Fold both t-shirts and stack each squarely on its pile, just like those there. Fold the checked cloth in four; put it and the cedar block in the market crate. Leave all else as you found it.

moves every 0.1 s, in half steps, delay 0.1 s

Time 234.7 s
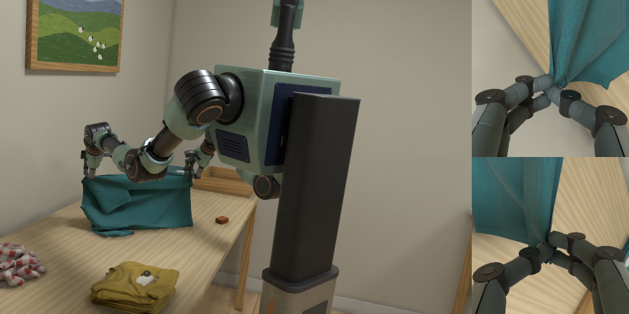C511 R465609687460582541453443568000t500494643i512506645m488507645e540588608 L377609647473575560532566432000t500505642i512494644m488494645e444568551

R490512523503504497500 L489510527505502503500
R492510519503504497500 L490508523505502503500
R493506516503504497500 L491508518
R493506513 L493506513504500502500
R495504509502502499500 L496502511
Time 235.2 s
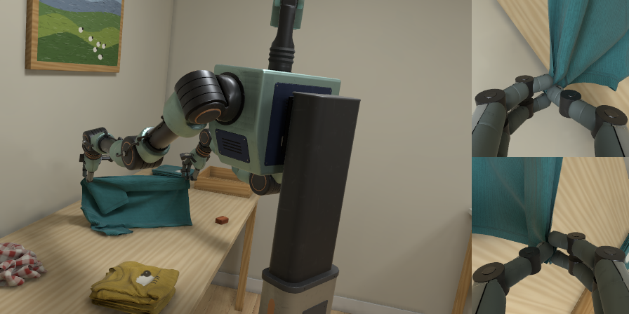C511 R462612692463582545454442568000t500494643i512506645m488507645e538586610 L374612653472573563530568433000t500505642i512494644m488494645e441562555

R498502507 L499500506
L501498502
hold
hold
R502498499 L502496496
L502496496500502500500
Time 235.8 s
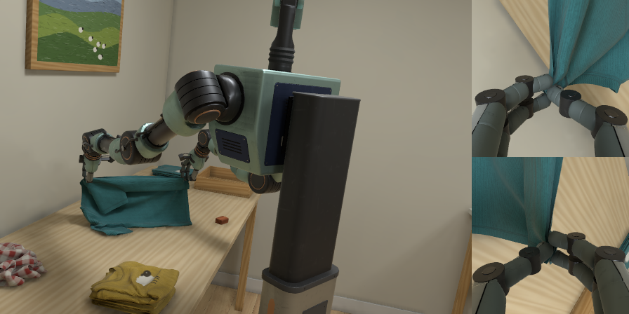C511 R461612693464582545455442568000t500494643i512506645m488507645e537585611 L373613655472572563529569434000t500505642i512494644m488494645e440559556

hold
hold
hold
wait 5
R502502499 L503502497501500502500
R503506500 L502506499504500502500
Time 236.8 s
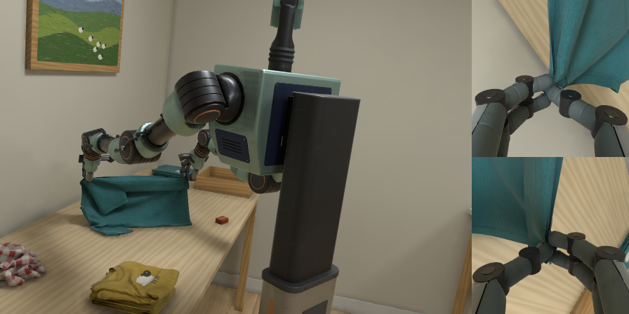C511 R461613694464582545455442568000t500494643i512506645m488507645e537585612 L373613655472572564529569434000t500505642i512494644m488494645e440559556

R503512500 L503512500507500502500
R501516502500502500500 L502514499507500502500
R501522502 L503522497508500504500
R501526502502502499500 L503524497509500505500
R503530500 L503528495508500504500
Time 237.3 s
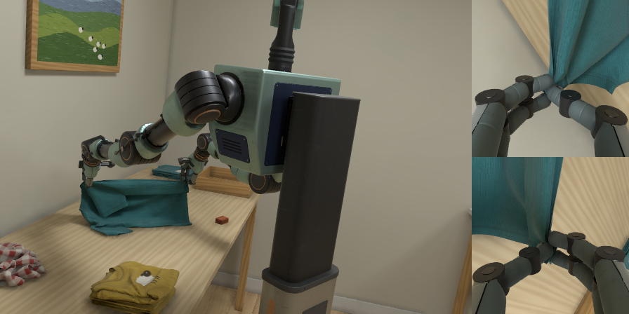C511 R461618695465582546455442568000t500494643i512506645m488507645e537585611 L373618656471567568527574439000t500505642i512494644m488494645e440560556

R502532499500500497500 L503530495508500504500
R503532495497500497500 L504530492504500502500
R506530488495500497500 L507530487497500500500
R508530481492500496500 L511528478493500498500
R511530476492500496500 L514528473489500496500
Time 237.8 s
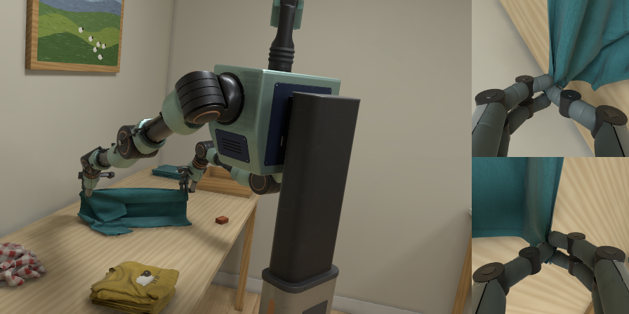C511 R462627693467584543453446570000t500494643i512506645m488507645e537586611 L374627654470566569526575439000t500505642i512494644m488494645e437556557

R514528473491500495500 L516526469488500494500
R516530472491498495500 L516524469487500493500
R513528474489498496500 L516526469485500494500
R513528474489498496500 L513522471485500494500
R511526476488500494500 L516524472485500494500
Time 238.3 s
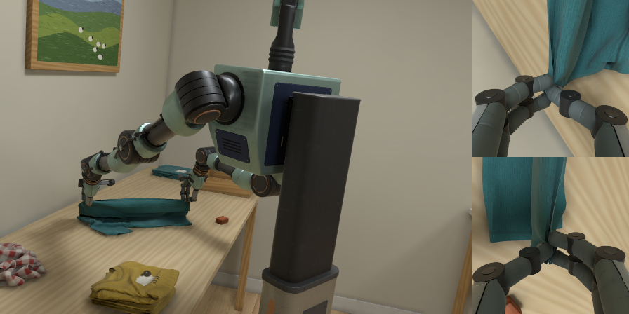C511 R465634687470588536451453574000t500494643i512506645m488507645e539587609 L376634648473575561529567432000t500505642i512494644m488494645e439559556

R514526473488498494500 L514522470487500493500
R513524471489498496500 L516522469488500494500
R516524472489498499500 L515520467489500496500
R514522470489498499500 L518520468489500496500
R516518472490498498500 L516518466488500494500
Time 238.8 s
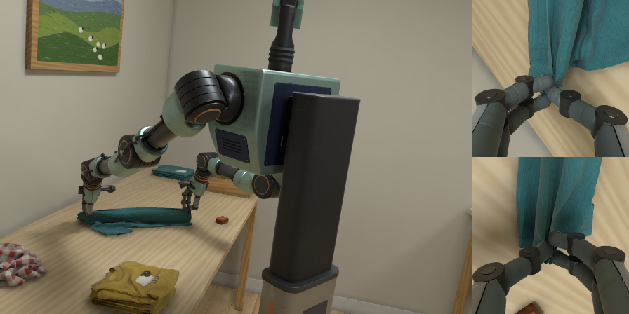C511 R468642679472593525448464578000t500494643i512506645m488507645e541588607 L380642640478583552533556424000t500505642i512494644m488494645e440563553

R514518470490498498500 L516516466488500494500
R516516469490500500500 L516514466491500495500
R515514467490500500500 L518514465491500495500m500516492
R515514467490498500500 L516512466491500495500
R514512470492498499500 L514508470492500496500
